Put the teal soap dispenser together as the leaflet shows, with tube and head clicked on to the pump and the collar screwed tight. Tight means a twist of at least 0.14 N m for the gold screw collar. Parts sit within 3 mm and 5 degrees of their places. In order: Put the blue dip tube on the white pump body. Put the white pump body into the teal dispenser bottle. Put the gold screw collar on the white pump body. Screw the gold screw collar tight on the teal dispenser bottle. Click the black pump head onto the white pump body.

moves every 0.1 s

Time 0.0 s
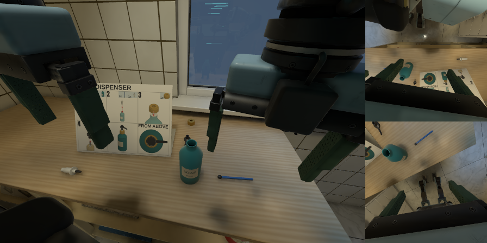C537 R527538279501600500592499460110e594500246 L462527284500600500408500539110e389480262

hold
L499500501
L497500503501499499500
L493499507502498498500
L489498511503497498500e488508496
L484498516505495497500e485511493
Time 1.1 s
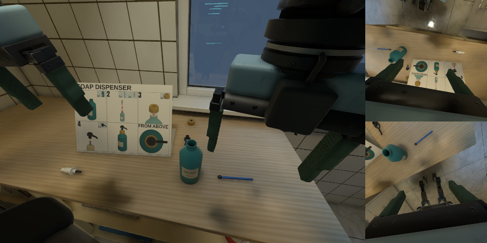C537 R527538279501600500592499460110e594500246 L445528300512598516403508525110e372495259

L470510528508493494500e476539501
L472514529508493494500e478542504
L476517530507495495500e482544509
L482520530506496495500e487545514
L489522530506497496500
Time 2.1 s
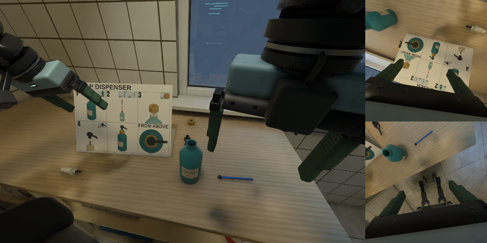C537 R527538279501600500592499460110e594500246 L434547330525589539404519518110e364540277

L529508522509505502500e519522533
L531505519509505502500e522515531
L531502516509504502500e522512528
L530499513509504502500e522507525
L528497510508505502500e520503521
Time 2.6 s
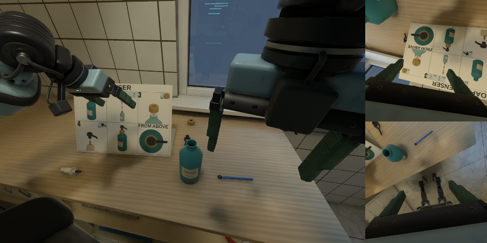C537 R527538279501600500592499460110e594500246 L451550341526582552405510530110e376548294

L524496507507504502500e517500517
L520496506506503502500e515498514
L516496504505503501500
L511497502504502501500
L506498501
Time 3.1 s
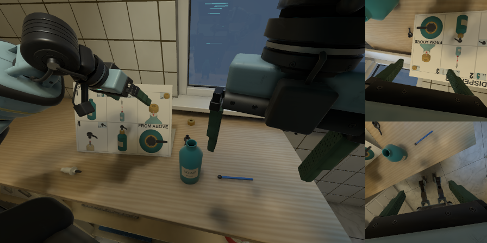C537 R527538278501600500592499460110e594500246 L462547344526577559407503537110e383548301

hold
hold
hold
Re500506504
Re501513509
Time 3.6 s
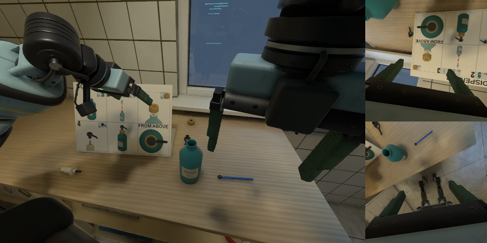C537 R527538279501600500592499460110e594501246 L462547344526576559407503537110e384548302

Re500516511
hold
hold
hold
hold
hold
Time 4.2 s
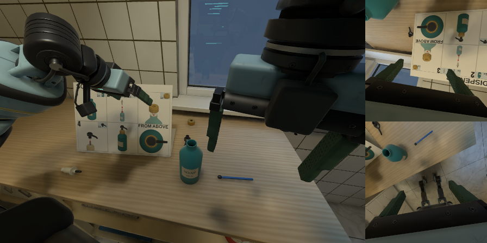C537 R527538279501600500592499460110e594505249 L462547344526576559407503537110e384548302

B500499502
B502496508
B504491517
L501500500 B506485527
B507479537
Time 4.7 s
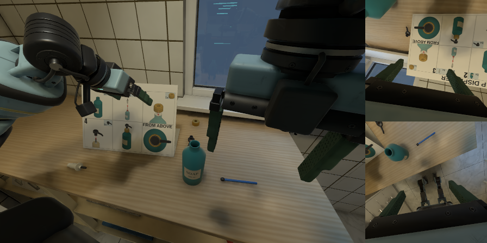C537 R527538279501600500592499460110e594505247 L462547344526576559407503537110e385548303

B509475545
B511472552
B513469558
B514467562
B515466563
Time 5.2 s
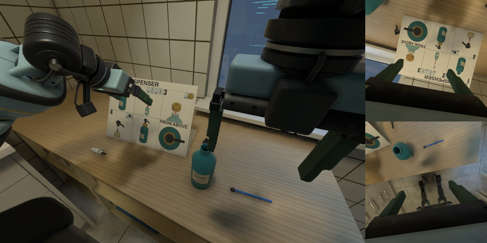C537 R527538279501600500592499460110e593505247 L462547344526576559407503537110e385548304

B515466564
B514466563
B513468560
B512470556
B511473550
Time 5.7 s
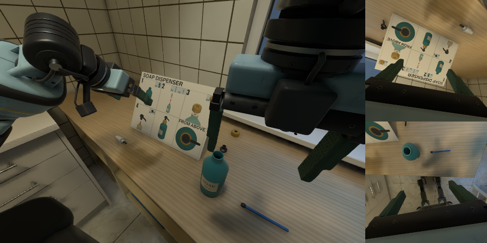C537 R527538279501600500592499460110e593505247 L462547344526576559407503537110e384548304

B509477542
B507482534
B505487525
B503492514
hold
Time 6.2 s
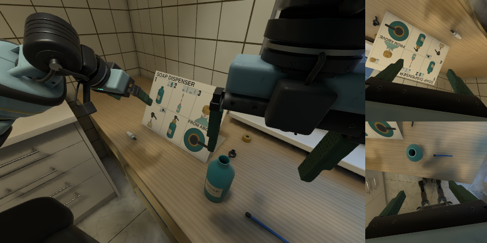C537 R527538279501600500592499460110e593505249 L462547344526576559407503537110e384548302

hold
hold
hold
R501500500
hold
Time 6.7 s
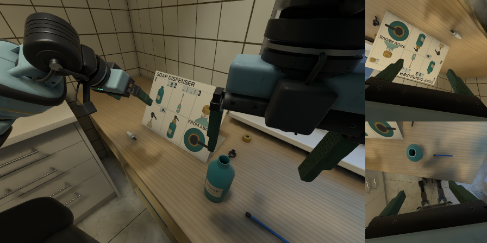C537 R527538279501600500592499460110e594505249 L462547344526576559407503537110e384548302

hold
R506509499500507500500 L496509504496496498500
R514519499500516500460 L492519510491491497460
R524531499500526500460 L487531517484484495460
R532541499500535500460 L483541523479478494460
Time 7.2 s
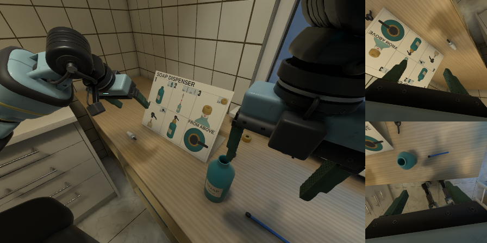C537 R535549278501600500575499434087e600508246 L458558350521585549403514518086e383550301

R537545498500539500460e534517479 L480546526478475494460
R538545497500539500460e533516476 L480546526479473495466
R537545497500539500500e530517476 L479547525479472498500
R537546497500540500500 L480548523480471500500
R535547498501540500500 L483550520481471501500
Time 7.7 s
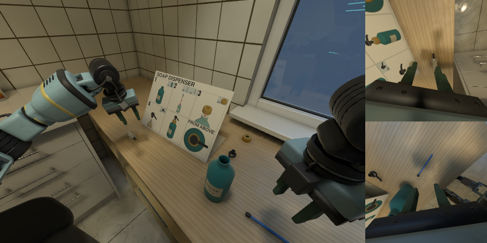C537 R555574276501600500509500400040e617519234 L447584363508598519410515459045e388557303

R533549498501540500500 L485550517482472502500
R529550498500539501500 L489548512486477503500
R524552498500538501500e514525486 L493542507490483504500
R518550498500533500500e509521492 L497530503495491502500
R511545499500525500500e504519497 L499518500499497501500
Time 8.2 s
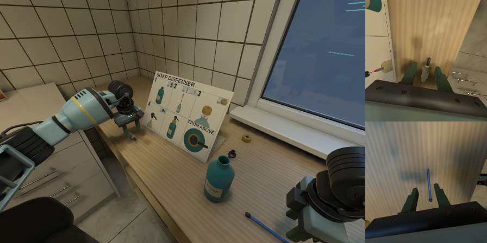C537 R568600275500600500448500415040e626533226 L443605367500600500427500431045e396565307

R505533500500514500500 L499508500
R502519501 L500501501
R500509500
R500503500
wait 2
R500500499 L500500499
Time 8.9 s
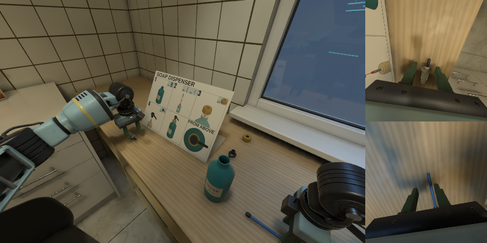C537 R569610275500600500438500422040e626537226 L442607367500600500428500431045e396565307

R499501498 L500501498
R499502497 L501501498
R499503496 L502501497
R499503496500501499500 L502501497
R499503496 L501501498
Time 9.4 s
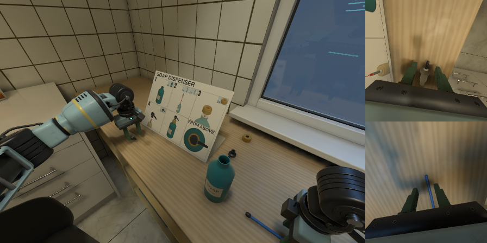C537 R569611273500600500438500422040e626538226 L443608366500600500428500431045e395566306

R498502496501500500482 L501502498500499499500
R498502497 L501502497
R499503498500500500500
R500505499
R500506500
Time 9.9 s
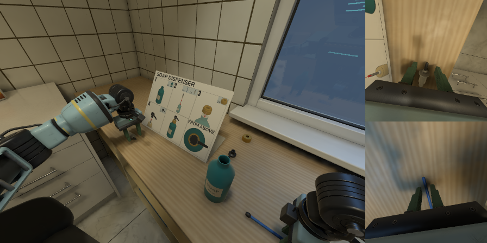C537 R568613272500600500438500422022e627539226 L443608365501600500428501430045e395566306

R500506500
R500505500
R500505500
R500506500
R500506500
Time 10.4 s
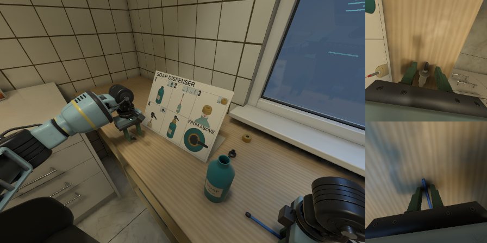C537 R568616272500600500438500422022e626541226 L443608365501600500428500430045e395566306

R500500500
hold
hold
hold
hold
hold
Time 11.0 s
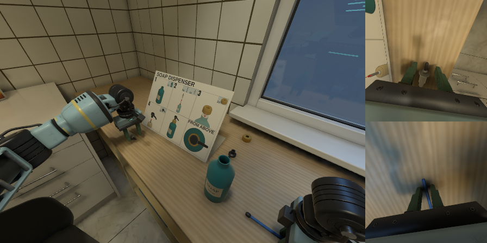C537 R568616272500600500438500422022e626541226 L443608365501600500428500430045e395566306

L500506500500500500477
R500500500500500500492 L500511500
L500511500
R500500500500500500480 L500508500500500500474
L500505500
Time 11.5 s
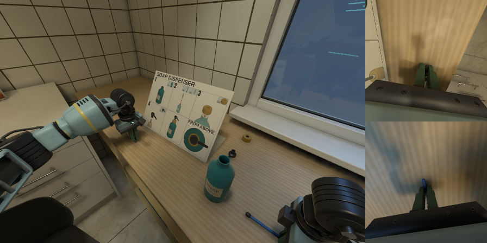C537 R568616271500600500438500422007e626541226 L443613365500600500428500430007e395567305

hold
hold
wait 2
R500492501500502501500 L501493500
R499482501501505502500 L502483498499499498500
R497473503503513507500 L508467494498498494500
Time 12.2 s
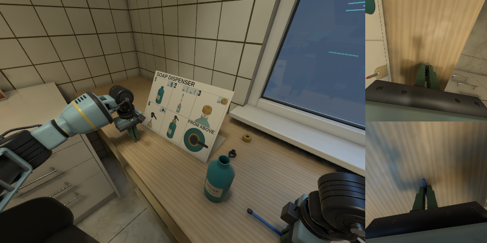C537 R568610272498600502433500426007e627539225 L444608364503600499429501430007e395566305

R495468504504523512500 L515455489496497490500
R493466506504530517500 L521450484494495486500
R492466509503534520500e510495473 L526449481493494484500e496486501
R491467510500536523500e508496475 L529450478492494483500e497484502
R491467511498535524500e508499476 L531451476492494483500
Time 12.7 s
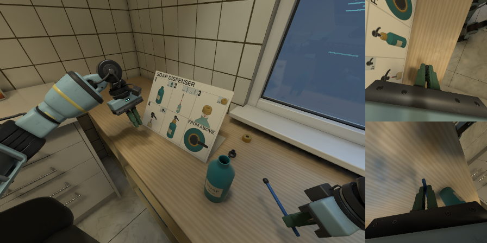C537 R564594276471595515407476471007e632537212 L456583356528596491437511423007e393559307

R491467512496534525500e506502480 L532451475491494483500
R490467512494533527500e504502483 L534452475491495483500
R489467513492532528500e503500486 L535454474491495483500
R489467514490530529500 L535454473490495483500
R488467514487527530500 L535455473490496483500
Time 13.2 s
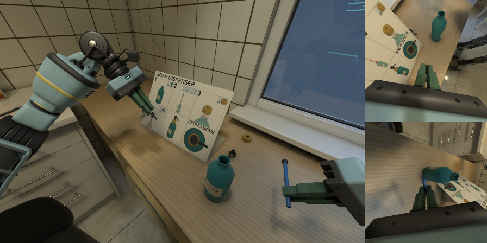C537 R557574284439572533438431537007e634537203 L476554340560578480451516414007e396557309

R488468514485525531500 L536456473490496483500
R487469515484523532500 L538457473489496483500
R486469516483521533500 L538457472489496484500
R484469517481519533500 L539459472489496484500
R483470517480516534500 L540461473489497483500
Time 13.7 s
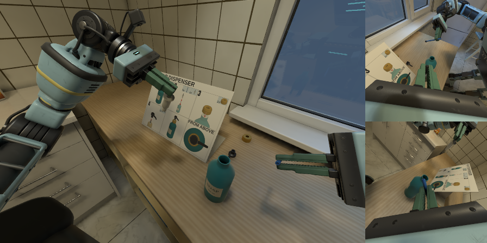C537 R549556293420541543506434575007e634539204 L498531325582551473463511408007e404557313

R481473517479513535500 L541462473489498483500
R480475517478510535500 L543465472489498484500
R479477518477508535500 L545469473489498484500
R477481518478505533500 L545474474489498485500
R475488517483503526500 L542483478491499488500
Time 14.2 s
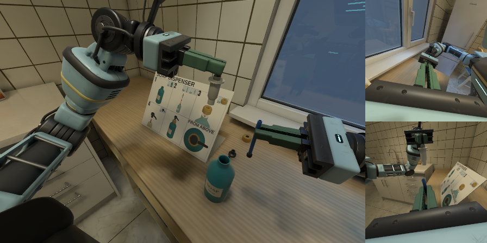C537 R537544303412505547546488588007e632547214 L522514310593520469468501405007e419560317

R475494516489501518500 L537492483494499492500
R479498512495500510500 L527500490
R485501508 L516503495
R492501503 L507503498
L502501499
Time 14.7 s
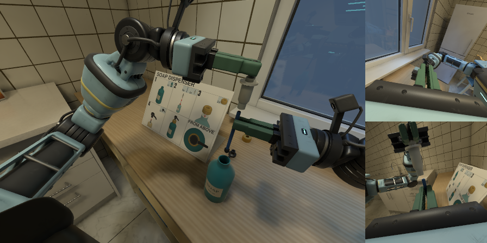C537 R529543307412498548548500588007e627552223 L533513306594514469468500405007e428562318

hold
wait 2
L501501502
L501503503501500500500
L501504503
L500505502
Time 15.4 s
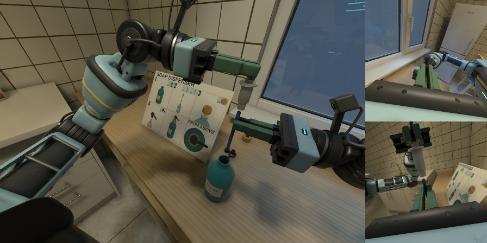C537 R529544307412498547548500588007e627552223 L533514307594515469468501405007e428562318

L500505500
L500505500
L500505500
L500506500
R500499501 L500507500
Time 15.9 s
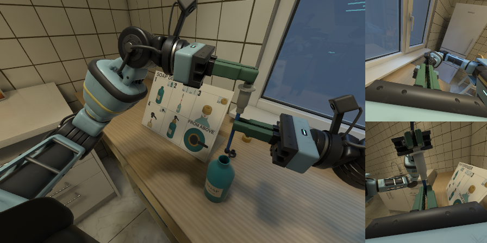C537 R529544307412498547547500588007e627552223 L533516307594514469469501405007e427564317

L500508500
L500510500
R500496500 L501511499
L501513499
L501514499
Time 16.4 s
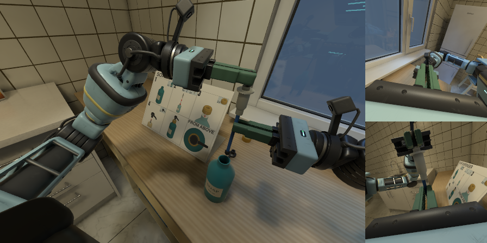C537 R529545307412500547547500588007e628552223 L533518307594512469469501405007e426566317

R500493501501501502500 L502515500
L502516500
R500493500
hold
hold
L501513500
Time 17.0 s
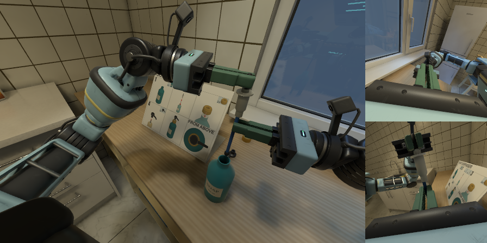C537 R529545307412500548548500588007e628551223 L533519307594511469469501405006e426567316

L501515500
L501515500
hold
hold
L502507499
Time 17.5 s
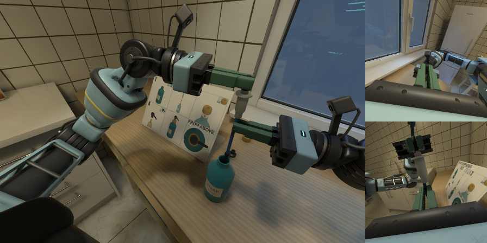C537 R529545307412500548548500588007e628551223 L533520307594511469469501405006e425568316

L502501499
L501496499
L501493499
L500495500
hold
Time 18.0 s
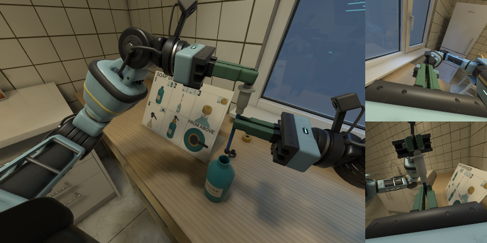C537 R529543307412497548548500588007e627552223 L533517307594515469468501405006e427564318

hold
hold
L500499500
L500498500
hold
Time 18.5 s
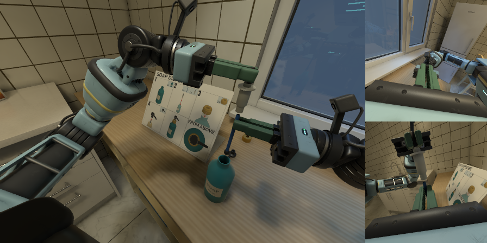C537 R529544307412498548548500588007e627552223 L533516307594515469468501405006e427564318

hold
hold
L500496500
L500493500
L500491500
L500492499
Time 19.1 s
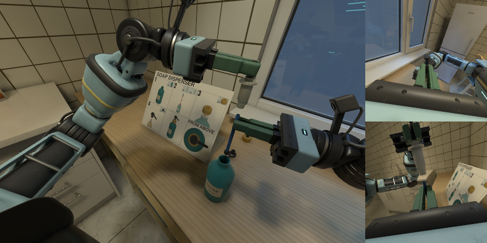C537 R529544307412498548548500588007e627552223 L533513307594515469468501405006e428562318

L500495499
hold
hold
L500503500
L500506500
L500509500
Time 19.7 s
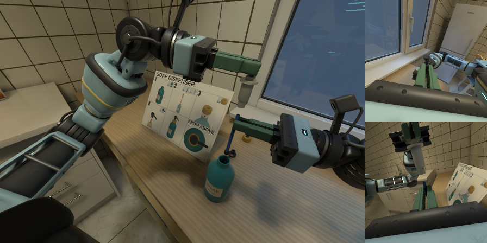C537 R529544307412498548548500588007e627552223 L533514307594515469469501405006e428562318

L499510499
L499508500
L500506500
L500505500
L500505500
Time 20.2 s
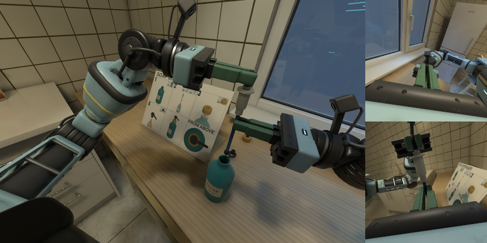C537 R529544307412498548548500588007e627552223 L533518307594515469468501405006e426565317

L500505500
L500504500
hold
hold
hold
L500501500
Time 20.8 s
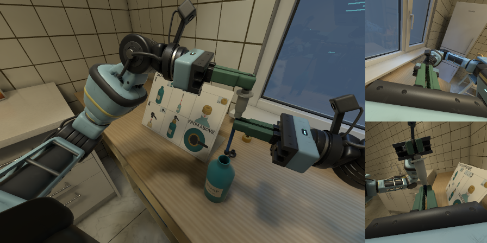C537 R529544307412498548548500588007e627552223 L533519307594515469468500405006e426566317

L500503500
L500504500
L500504500
L500505500
L500505500
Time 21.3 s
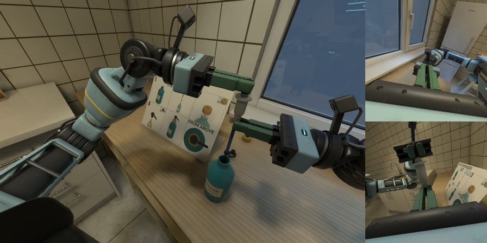C537 R529544307412498548548500588007e627552223 L533521307594514469468501405006e425567316

L500506500
L500507500
L500508500
L501509500
L501509500
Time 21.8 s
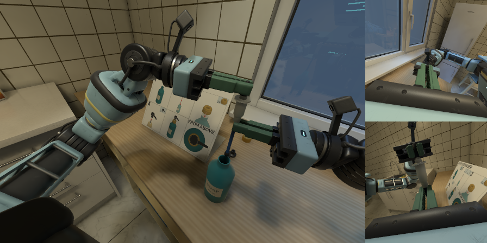C537 R529545307412499548548500588007e628551223 L532522307594513469469501405006e425569316

hold
L501509500501500503500
hold
L501509500
hold
L501511500
L501513500
L501514500
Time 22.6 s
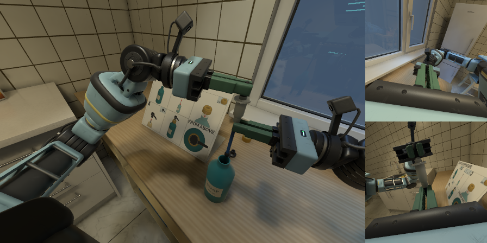C537 R529545307412500548548500588007e628551223 L532523307594512469469501405006e425569316

hold
hold
hold
L502507500
L502500500
L502496500
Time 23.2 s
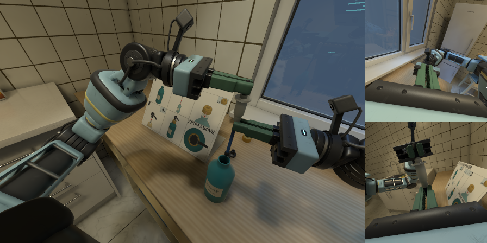C537 R529544307412499548548500588007e628551223 L533522307594513469469501405006e425568316

L501493500
L500495500
hold
hold
hold
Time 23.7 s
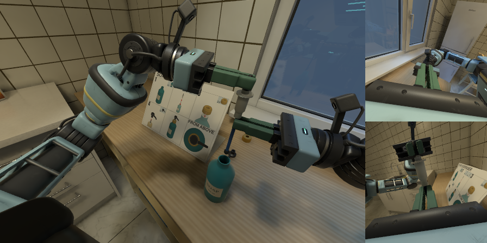C537 R529543307412497548548500588007e627552223 L533520307594515469469501405006e426566317

L500498500
hold
hold
L500499500
hold
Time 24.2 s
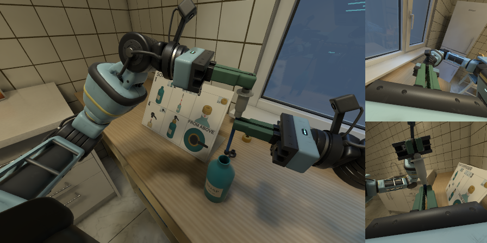C537 R529544307412498548548500588007e627552223 L533519307594515469469501405006e426565317

L500500500
L500500500
L500496500
L500493500
L500491499
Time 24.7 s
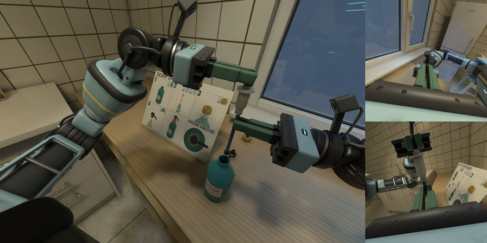C537 R529544307412498548548500588007e627552223 L533517307594515469469501405006e427564317

L500492499
L500495500
hold
hold
hold
R507500496
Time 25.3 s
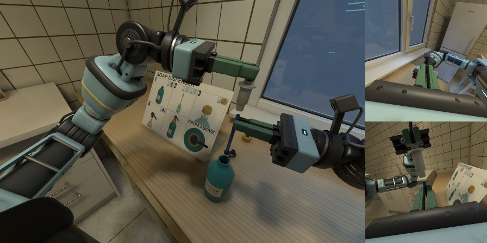C537 R529544307412498548548500588007e627552223 L533515307594515469469501405006e427563318

R516501491
R528505485499500499500
R535510480499500497500
R534524479498499495500
R528537482496499493500
